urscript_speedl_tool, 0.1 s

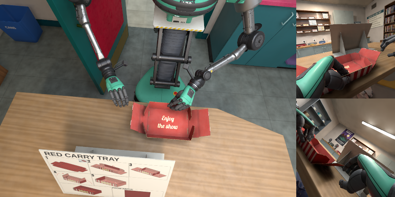R -92 698 292, 27 68 -68, 40 -72 -56, 26, tips 15 26 125, 21 67 126, 4 68 125, -12 68 122, -28 70 109. L 142 726 292, -64 74 -22, 18 42 89, 0, tips 16 -40 124, 21 -51 126, 5 -51 125, -13 -47 121, -27 -49 110. Base. Camera 765, 3 91 41, 100 -4 0

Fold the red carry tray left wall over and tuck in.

speedl(in_tool([-0.049, 0.014, 0.068, 0.07, -0.23, -0.66]), a=5) # right
rq_move(185) # right
set_thumb([0.000, 0.000, 0.000]) # right
set_index([0.000, 0.000, 0.000]) # right
set_middle([0.000, 0.000, 0.000]) # right
set_ring([0.000, 0.000, 0.000]) # right
set_little([0.000, 0.000, 0.000]) # right
speedl(in_tool([-0.020, -0.033, 0.010, -0.38, 0.01, -0.33]), a=5) # left
rq_move(255) # left
set_thumb([0.000, 0.000, 0.000]) # left
set_index([0.000, 0.000, 0.000]) # left
set_middle([0.000, 0.000, 0.000]) # left
set_ring([0.000, 0.000, 0.000]) # left
set_little([0.000, 0.000, 0.000]) # left
set_base([0.000, 0.000, 0.00])
